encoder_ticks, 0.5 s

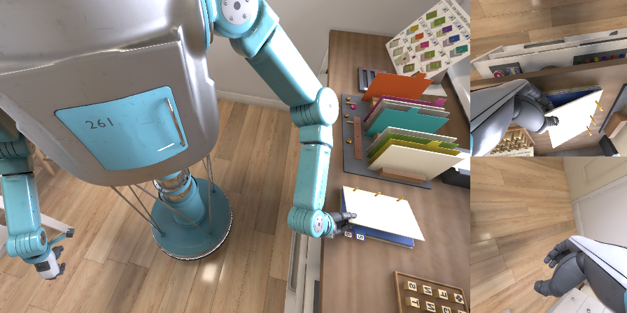R joints -23 18 7 80 2 -48 7, 145 -444 619, -51 -21 -84, 86 -24 -46, 40, tips 15 19 125, 21 74 125, 4 75 126. L joints 29 42 -57 78 3 -85 -42, 400 499 808, 5 99 -10, -23 11 97, 8, tips 15 -35 124, 20 -59 124, 6 -59 124. Torso joints 381. Base. Camera 471 100 1464, -51 19 -84, 34 94 0
1791,2255,2127,2954,2067,1504,2125,40,15,19,125,21,74,125,4,75,126,2376,2527,1396,2934,2080,1076,1575,8,15,-35,124,20,-59,124,6,-59,124,381,0,0,2048

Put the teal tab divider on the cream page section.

1791,2255,2127,2954,2067,1504,2125,41,15,19,125,21,74,126,4,75,126,2379,2478,1385,2986,2058,982,1591,9,15,-34,124,20,-59,124,6,-58,125,381,0,0,2048
